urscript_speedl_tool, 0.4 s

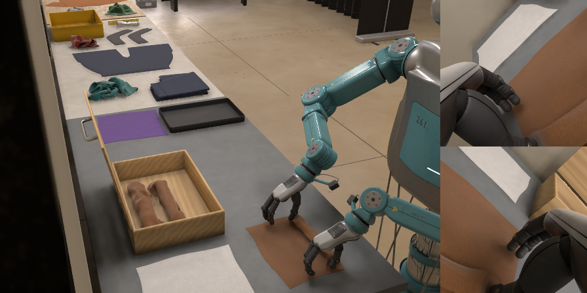R 180 863 1121, -10 99 -3, -93 -10 -34, 51, tips 15 14 124, 22 79 125, 4 80 125. L 261 864 920, -9 100 -3, 94 10 34, 51, tips 15 -14 124, 21 -79 126, 4 -80 125. Base. Camera 1736, 0 48 87, 100 0 0

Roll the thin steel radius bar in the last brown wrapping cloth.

speedl(in_tool([0.001, 0.069, 0.011, 0.00, 0.00, -0.01]), a=5) # right
rq_move(112) # right
set_thumb([0.000, -0.003, 0.000]) # right
set_index([0.000, 0.000, 0.000]) # right
set_middle([0.000, 0.003, 0.000]) # right
speedl(in_tool([0.001, -0.071, 0.012, 0.00, 0.00, 0.00]), a=5) # left
rq_move(112) # left
set_thumb([0.002, 0.004, 0.000]) # left
set_index([0.000, -0.002, 0.000]) # left
set_middle([0.000, -0.003, 0.000]) # left
set_base([0.000, 0.000, 0.000])
